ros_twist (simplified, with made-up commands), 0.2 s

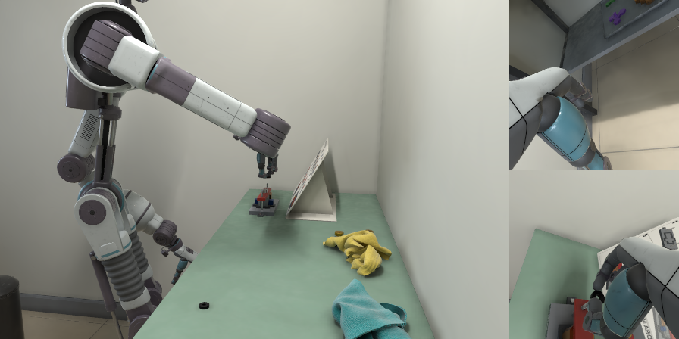R 548 287 894, 1 2 -100, 68 73 3, 7, tips 24 38 133, 27 75 135, 9 55 79. L 216 303 445, -6 16 -99, -100 -1 6, 119, tips 22 14 152, 30 -130 154, 6 -130 154. Camera 182 -1447 1281, 17 97 -20, 98 -18 0

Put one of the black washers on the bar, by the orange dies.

right_twist: {linear: {x: -0.003, y: -0.008, z: -0.065}, angular: {x: 0.00, y: 0.00, z: 0.00}}
right_gripper: {position: 0.000}
right_thumb: {thumb_x: 0.000, thumb_y: 0.000, thumb_z: 0.000}
right_index: {index_x: 0.000, index_y: 0.000, index_z: 0.000}
right_middle: {middle_x: 0.000, middle_y: 0.000, middle_z: 0.000}
left_twist: {linear: {x: 0.000, y: 0.001, z: 0.000}, angular: {x: 0.00, y: 0.00, z: 0.00}}
left_gripper: {position: 0.119}
left_thumb: {thumb_x: 0.000, thumb_y: 0.000, thumb_z: 0.000}
left_index: {index_x: 0.000, index_y: 0.000, index_z: 0.000}
left_middle: {middle_x: 0.000, middle_y: 0.000, middle_z: 0.000}
